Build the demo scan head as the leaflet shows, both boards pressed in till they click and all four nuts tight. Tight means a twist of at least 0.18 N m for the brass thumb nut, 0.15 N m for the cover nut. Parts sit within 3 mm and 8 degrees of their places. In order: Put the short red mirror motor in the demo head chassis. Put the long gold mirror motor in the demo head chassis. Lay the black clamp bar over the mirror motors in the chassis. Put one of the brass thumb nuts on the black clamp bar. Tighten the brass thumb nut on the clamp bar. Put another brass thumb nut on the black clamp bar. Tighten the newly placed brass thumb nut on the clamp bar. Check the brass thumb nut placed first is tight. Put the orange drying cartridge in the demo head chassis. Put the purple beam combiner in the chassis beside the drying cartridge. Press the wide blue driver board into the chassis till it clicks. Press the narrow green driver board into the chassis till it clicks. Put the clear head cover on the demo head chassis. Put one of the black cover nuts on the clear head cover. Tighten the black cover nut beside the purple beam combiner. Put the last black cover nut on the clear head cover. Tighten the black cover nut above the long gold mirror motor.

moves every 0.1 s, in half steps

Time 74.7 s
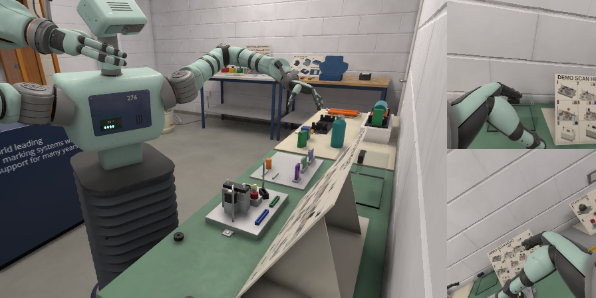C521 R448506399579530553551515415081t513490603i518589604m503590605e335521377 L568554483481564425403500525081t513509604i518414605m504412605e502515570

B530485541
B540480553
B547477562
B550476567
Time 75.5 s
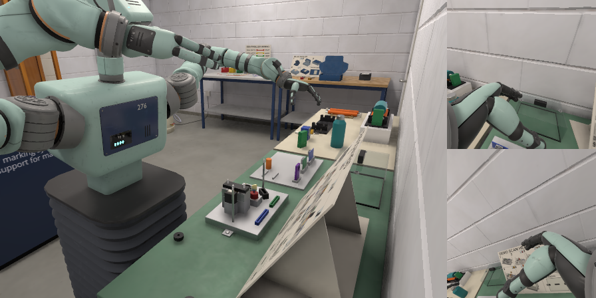C521 R488507377557530577576516438081t513490603i518589604m503590605e390521320 L573554497506564424400500491081t513509604i518414605m504412605e480515559

B524487533
B512493517
hold
hold
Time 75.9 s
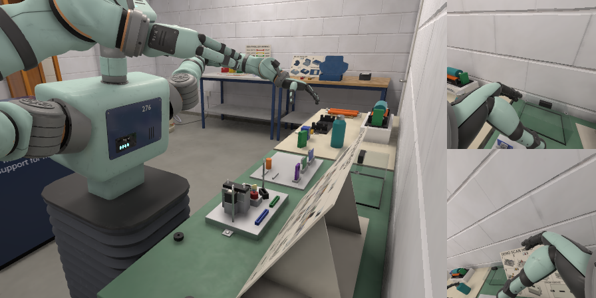C521 R495507376552530580580516443081t513490603i518589604m503590605e402520312 L573553501512564424401500485081t513509604i518414605m504412605e476515556

hold
hold
hold
hold
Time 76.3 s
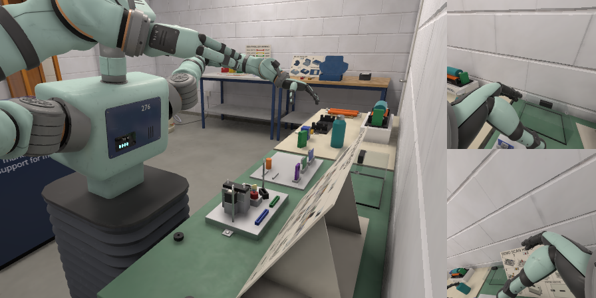C521 R496507376552530580580516442081t513490603i518589604m503590605e402521312 L574554501511564424401500485081t513509604i518414605m504412605e477515556

hold
hold
hold
hold
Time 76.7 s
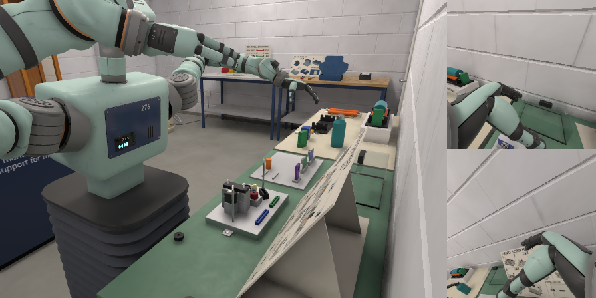C521 R496507377552530580580516442081t513490603i518589604m503590605e402521312 L573554501511564424401500485081t513509604i518414605m504412605e476515556

hold
Ri501500500
Rm501500500
Ri502500500m502500500
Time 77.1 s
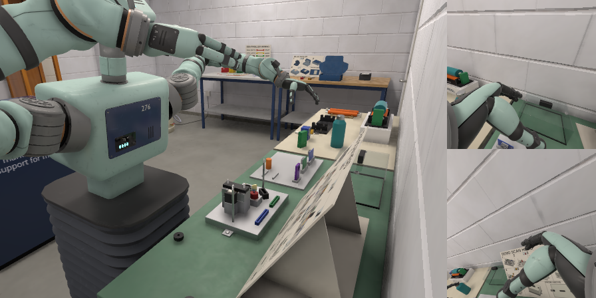C521 R496507376552530580580516442081t513490603i519589604m504590605e402521312 L573554501511564424401500485081t513509604i518414605m504412605e477515556

hold
hold
hold
hold
R499500496i500499500
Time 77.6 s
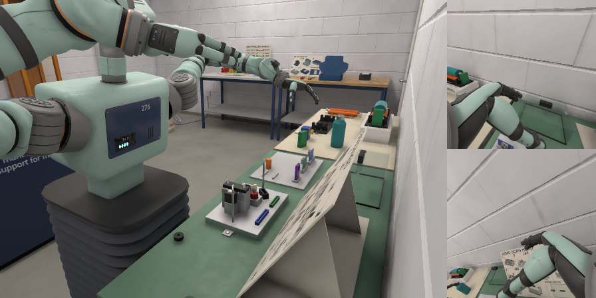C521 R496507376552530580580516442081t513490603i520589604m505590605e402521312 L573554501511564424401500485081t513509604i518414605m504412605e477515556

R501512485494496500500t500506501i500491501m500494500
R503526473486494503500t500511501i500486501m500488500
R507538461482492504500t500512501i500486501m500488500
R509544456481490505500t500512500i500488500m500488500
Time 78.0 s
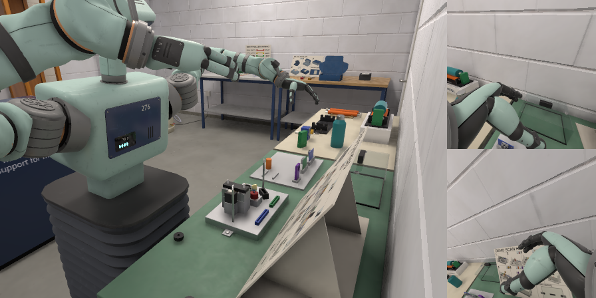C521 R498514370547540579583512445063t513501605i520574606m505578605e400524311 L573554501511564424401500485081t513509604i518414605m504412605e477515556

R505536462484492504500t500511500i500496500m500488500
R502526471488494502500t500505500i500497500m500495500
R504526471486494503500t500505500i500497500m500495500
R505532466484494504500t500510499i500494499m500496499
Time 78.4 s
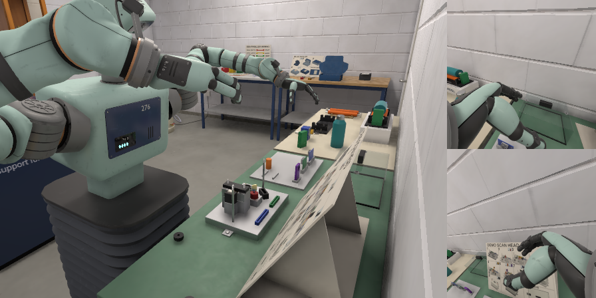C521 R499522362541549577586508449047t513509605i520569606m505569605e399527311 L573554501511564424401500485081t513509604i518414605m504412605e477515556

R503530469484494504500t500501500i500499500m500498500
R503524473486494503500t500508499i500495499m500495499
R504528471486494503500t500498500i500501500m500500501
R505534466484494504500t500498500m500501500
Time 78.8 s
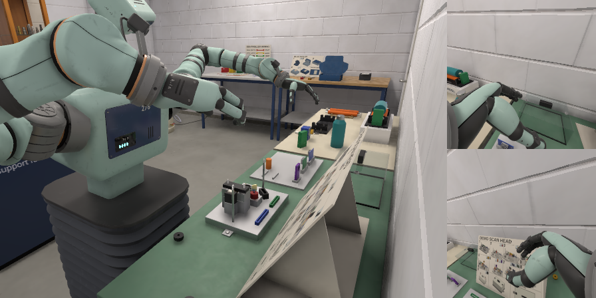C521 R500530355536559573588505453039t513514604i520566605m505566605e399530310 L573554501511564424401500485081t513509604i518414605m504412605e477515556

R503528469486494503500
R503524473488494502500
R505528473486494503500
R507534467484492502500
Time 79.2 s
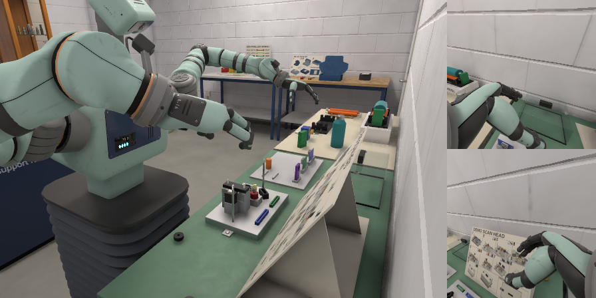C521 R502537348531567568590502457044t513511604i520567605m505568605e399533310 L573554501511564424401500485081t513509604i518414605m504412605e477515556

R507530472485494501500
R504526477488496502500
R505528474486494503500
R507534472484492504500
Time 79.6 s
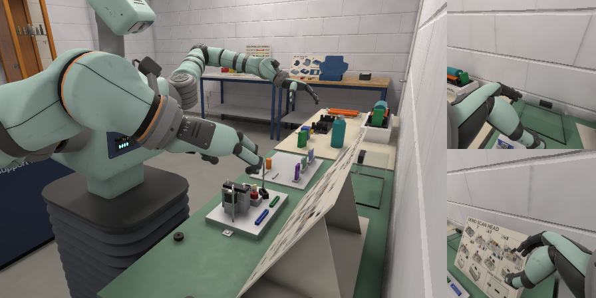C521 R503543343527573563592500461044t513511604i520567605m505568605e401536309 L573554501511564424401500485081t513509604i518414605m504412605e477515556

R507532474486494503500
R507526478490496502500
R509528478488494502500
R511534477484492504500
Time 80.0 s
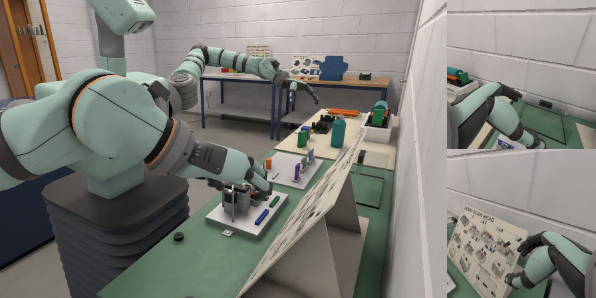C521 R506552337521580556594498467044t513511604i520567605m505568605e404540309 L573554501511564424401500485081t513509604i518414605m504412605e476515556

R511532479486494503500
R510526481488496502500
R512530481486494503500
R514536480484494504500
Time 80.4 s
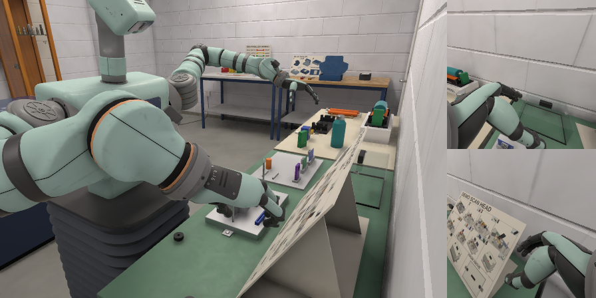C521 R509560332517586548596497472044t513511604i520567605m505568605e407543309 L573554501511564424401500485081t513509604i518414605m504412605e476515556

R513532484486494503500
R512526487487494500500
R516530486487494500500
R520538484486494503500
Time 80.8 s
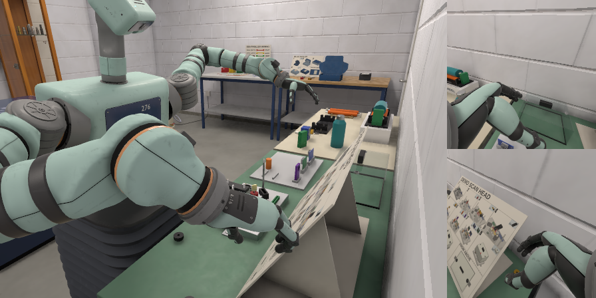C521 R513568328513591540597496477044t513511604i520567605m505568605e412546310 L573554501511564424401500485081t513509604i518414605m504412605e476515556

R519534487486494503500
R515526490488496502500
R519530489486496503500
R523536487484494502500
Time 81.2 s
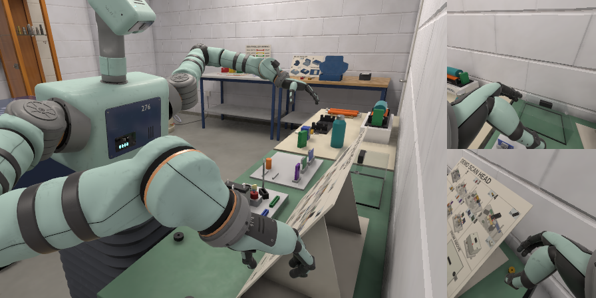C521 R517574326509594532598497481044t513511604i520567605m505568605e417550311 L573554501511564424401500485081t513509604i518414605m504412605e476515556

R522534490485494501500
R518528491488494502500
R521530492486494503500
R526536490484492502500
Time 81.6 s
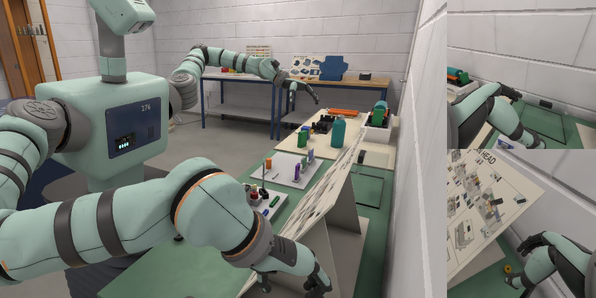C521 R522583323506597523599497486044t513511604i520567605m505568605e423553313 L573554501511564424401500485081t513509604i518414605m504412605e476515556

R524534491485494501500
R521528494486494503500
R529536491484492504500
R538548488480492503500
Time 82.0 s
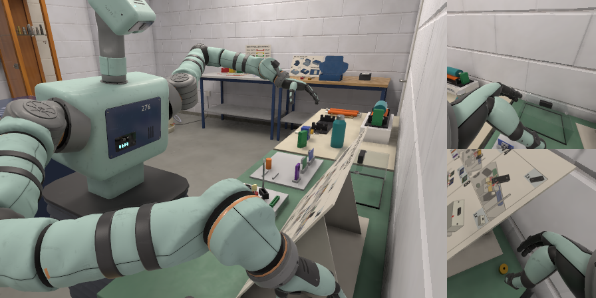C521 R529593320502599510600499493044t513511604i520567605m505568605e431556316 L573554501511564424401500485081t513509604i518414605m504412605e476515556

R536546489480492503500
R529536491482492503500
R516520496
hold
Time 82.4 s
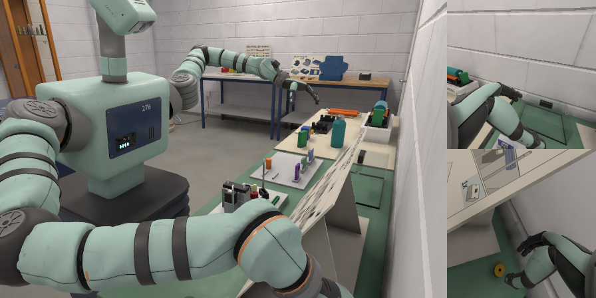C521 R535600319500600501600500498044t513511604i520567605m505568605e438559320 L574554501511564424401500485081t513509604i518414605m504412605e476515556

hold
hold
hold
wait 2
R497496499
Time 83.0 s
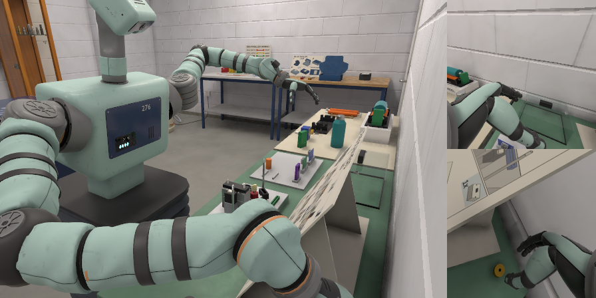C521 R535600319500600500600500498044t513511604i520567605m505568605e438559320 L573554501511564424401500485081t513509604i518414605m504412605e476515556

R496494500
R496494500
hold
hold
R497510499t500501500
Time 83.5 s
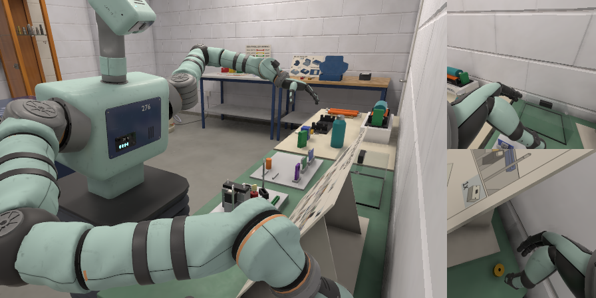C521 R535599319500600500600500498044t513511604i520567605m505568605e438559320 L573554501511564424401500485081t513509604i518414605m504412605e476515556

R497526499t501511499i500495500m500495499
R497538499t500502500i500498500m500498500
R497544499t500509499i500495500m500495500
R497544499t499497500i501500500m500500501
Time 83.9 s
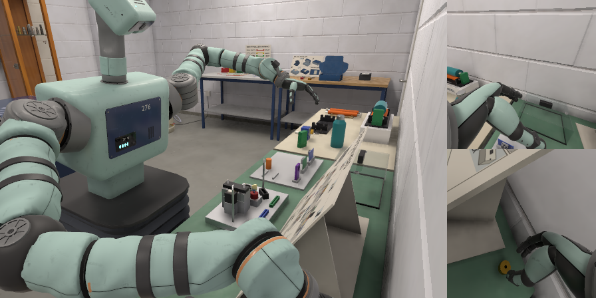C521 R535608318500600500600500498035t513517604i520564605m505565605e438563321 L573554501511564424401500485081t513509604i518414605m504412605e476515556

R497538499i500501500
R498530501
R496524501i500501500
R496512500
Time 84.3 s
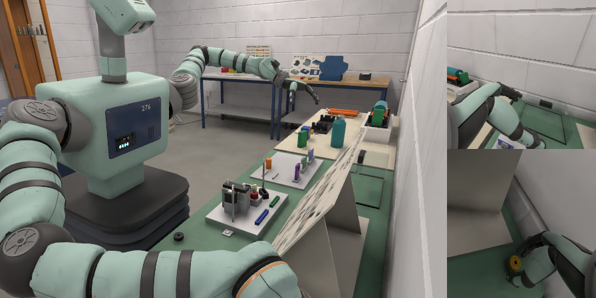C521 R535615318500600500600500498038t512514604i520565605m505565605e438567323 L573554501511564424401500485081t513509604i518414605m504412605e476515556

hold
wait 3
Rt500504500i500495500m500495499
Rm500495499
Rt500504500i500495500m500495500
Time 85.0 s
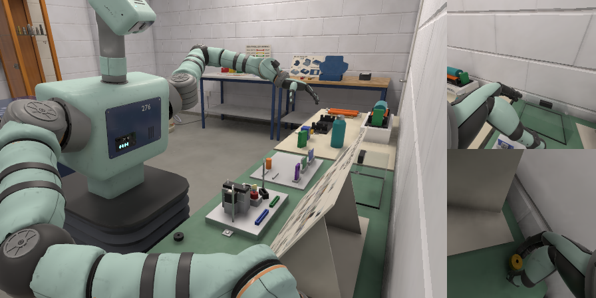C521 R535616318500600500600500498034t512516604i520562605m505562605e438567323 L573554501511564424401500485081t513509604i518414605m504412605e476515556

Rt500503500i500495500m500496500
Rt500503500i500496500m500496500
Rt500503500i500495500m500495500
Rt500503500i500495500m500496500
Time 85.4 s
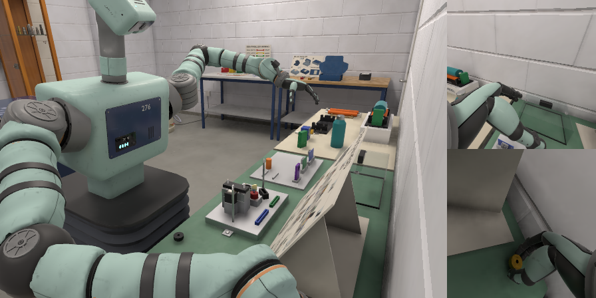C521 R535616318500600500600500498025t512520604i520557605m505557605e438567323 L573554501511564424401500485081t513509604i518414605m504412605e476515556

Rt500503500i500495500m500496500
Rt500499500i499500500m500496500
Rm500496500
Rt501503500i499497500m500500499
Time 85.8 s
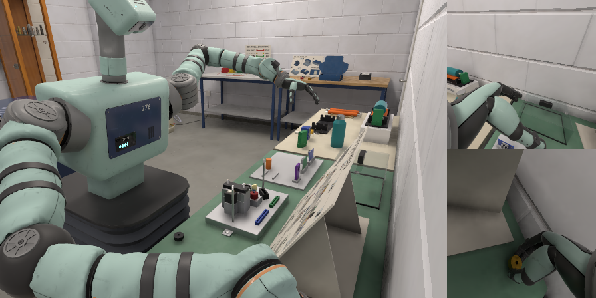C521 R535616318500600500600500498022t512519604i520555605m505553605e438567323 L573554501511564424401500485081t513509604i518414605m504412605e476515556

Rt501509499i500495499m500499499
Rt501508499
hold
R498488501t501507498i499495498m500498499
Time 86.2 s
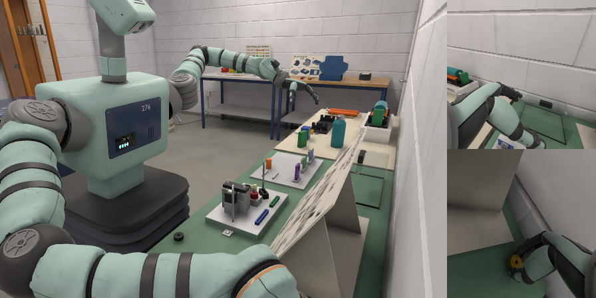C521 R535616318500600500600500498020t513521604i520554606m505553605e438567323 L573554501511564424401500485081t513509604i518414605m504412605e476515556

R498470501
R494458500498498501500t501509498i499494498m500497499
R485458501500494500500i499494499
R475464503500488500500
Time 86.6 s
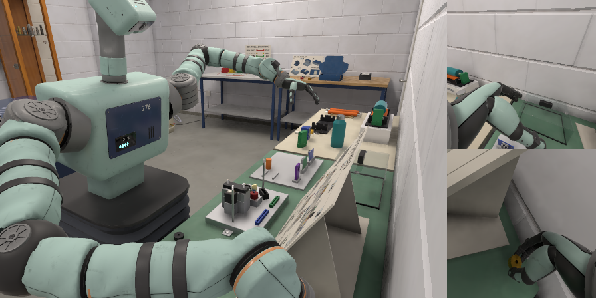C521 R534609318500600500600500500019t513522604i520554605m505552605e437564321 L573554501511564424401500485081t513509604i518414605m504412605e476515556

R463470505500480500500
R454472509502474499500t501510498i499492498m500496499
R447468511502468499500t501511498
R448470511500470500500
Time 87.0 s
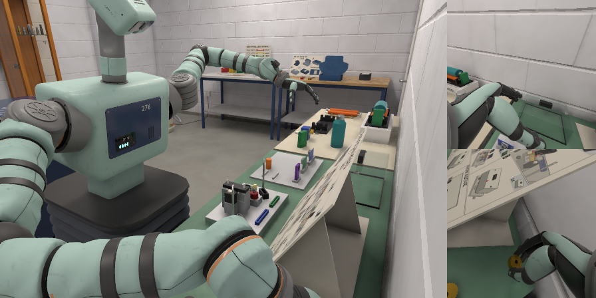C521 R525603320500600500598500518019t512522604i520553606m505552605e429562316 L573554501511564424401500485081t513509604i518414605m504412605e476515556

R461476510500476500500
R464478513501478502500
R459472517501474502500
R460472519503474501500
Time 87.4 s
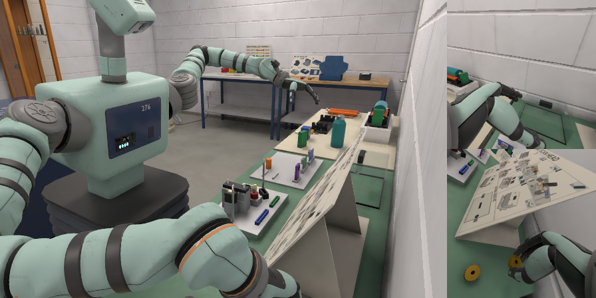C521 R516597323500600499593500536018t512522605i521553606m505552605e422560314 L573554501511564424401500485081t513509604i518414605m504412605e476515556

R468476518503478501500
R472478521500478500500
R470476528500476500500
R471474530503476501500
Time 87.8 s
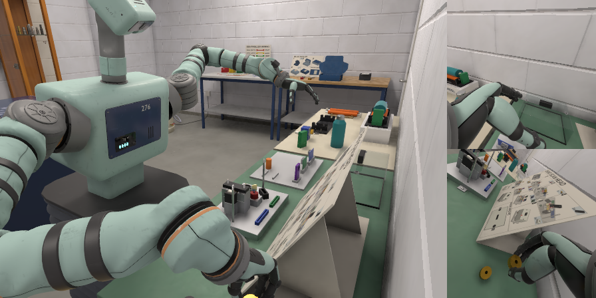C521 R509593328501600499585500552018t512522605i521553606m505552605e418558312 L573554501511564424401500485081t513509604i518414605m504412605e476515556

R476478528503478501500
R481480529500480500500
R483478534500478500500
R484478538501476502500
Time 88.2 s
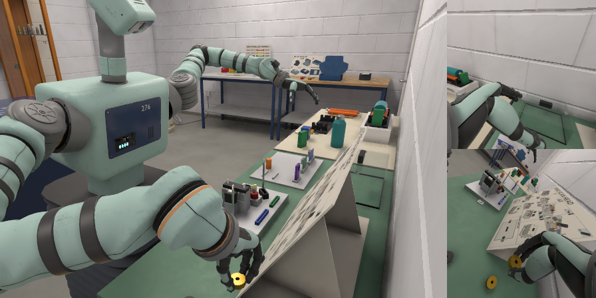C521 R505588335501600499575500566018t512522605i521553606m505552605e418556312 L573554501511564424401500485081t513509604i518414605m504412605e476515556

R487480539501476502500
R491480540500478500500
R493482539502478499500
R494484541502478499500
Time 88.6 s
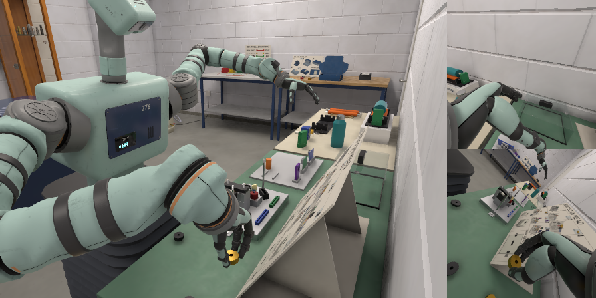C521 R503585344500600500563500578018t512522605i521553606m505552605e420555312 L573554501511564424401500485081t513509604i518414605m504412605e476515556

R497484544500476500500t503511497i498492497m500497499
R500486545500476500500
R501486542500478500500
R501488542500476500500
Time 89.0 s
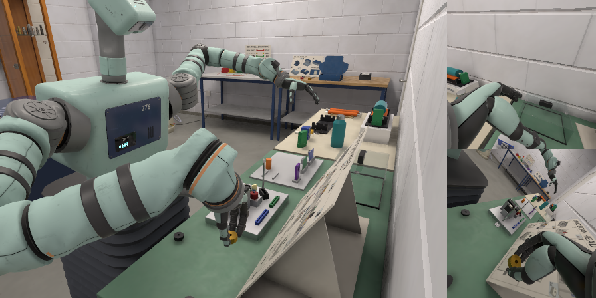C521 R504582353500600499548500588018t513522604i520554605m505552605e426555314 L573554501511564424401500485081t513509604i518414605m504412605e476515556

R504488545500474500500
R505488547503474501500
R507490547502476499500
R507492547500476500500
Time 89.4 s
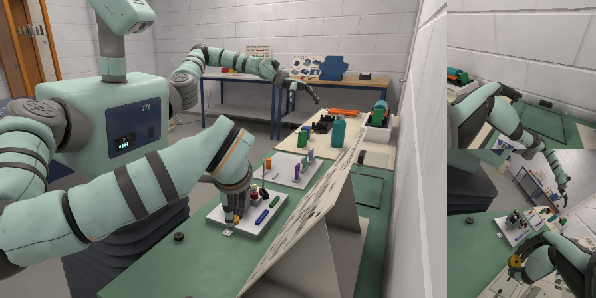C521 R505580364500600500530500595018t514522604i520554605m505552605e435554317 L573554501511564424401500485081t513509604i518414605m504412605e476515556

R506492545500476500500
R507492547500474500500t500511497
R508492550502472499500
R510494550502474499500
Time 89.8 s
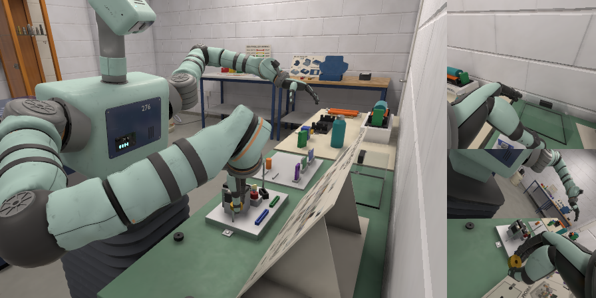C521 R507579373500600500513500599018t513522604i520554605m505552605e444554322 L573554501511564424401500485081t513509604i518414605m504412605e476515556

R508496544500478500500
R508498544499476498500
R509496552499472498500
R509498552500472500500
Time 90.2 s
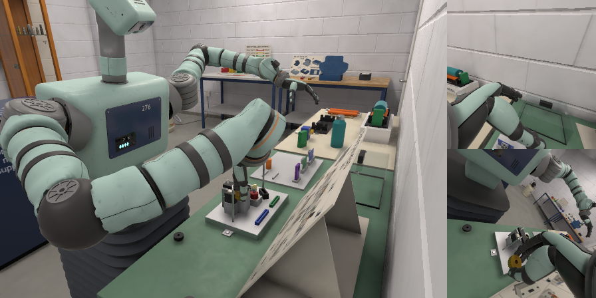C521 R510579384500600500493500600018t512522604i520553605m505552605e454553329 L573554501511564424401500485081t513509604i518414605m504412605e476515556

R506498545500478500500
R505500543501478497500
R507502553501470497500
R508502555500470500500
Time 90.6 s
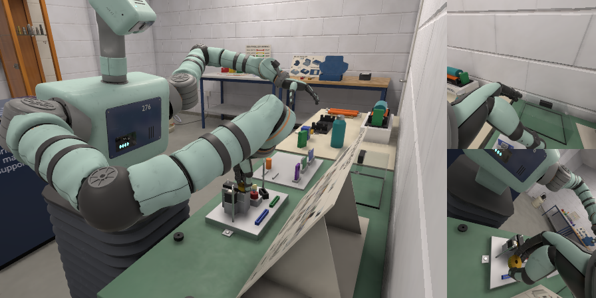C521 R512580396500600500470500595018t512522604i520553605m505552605e462553338 L573554501511564424401500485081t513509604i518414605m504412605e476515556

R506502545500476500500
R503504544499478498500
R502506551499474498500
R500508558500470500500
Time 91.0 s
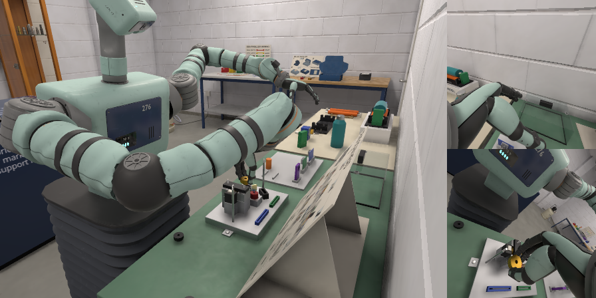C521 R514581407500600500452500588018t512522604i520553605m505552605e469552348 L573554501511564424401500485081t513509604i518414605m504412605e476515556

R500512562500468500500
R499512556502470499500
R498510539501478497500
R496514523499486498500
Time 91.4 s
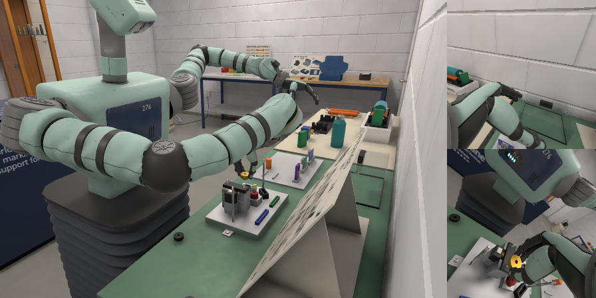C521 R514585419500600500434500575018t512522604i520553605m505552605e475552360 L574554501511564424401500485081t513509604i518414605m504412605e476515556

R496520512
R498518505500498500500
hold
hold
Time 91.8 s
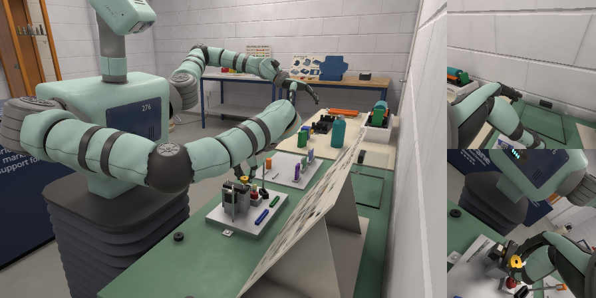C521 R514589421500600500431500573018t512522604i520553605m505552605e476554363 L573554501511564424401500485081t513509604i518414605m504412605e476515556

hold
hold
Rt503512497
hold
hold
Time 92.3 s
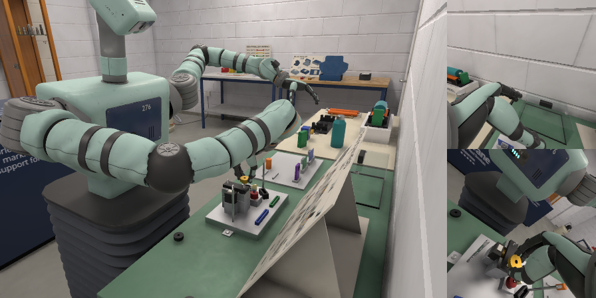C521 R514588421500600500432500573018t513522604i520553605m505552605e476554363 L573554501511564424401500485081t513509604i518414605m504412605e476515556

R497500499 L497494499
Re498500507 L496488500e504490499
Re495494510 L496478500e503478501
Re492488514 L496470500e505470502
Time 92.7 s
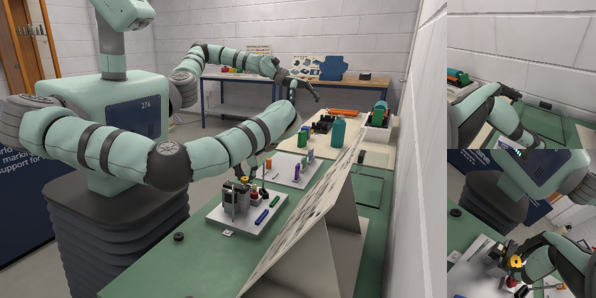C521 R515589421500600500432500573018t513522604i520554605m505552605e475553363 L573551501511564424401500485081t513509604i518414605m504412605e476513556

Re489486517 L494466500e505464502
Re488484519 L496464500e505460502
Rt501512497m500498499e488480519 L497460499e508458504
Re488478519 L497460499e507458502
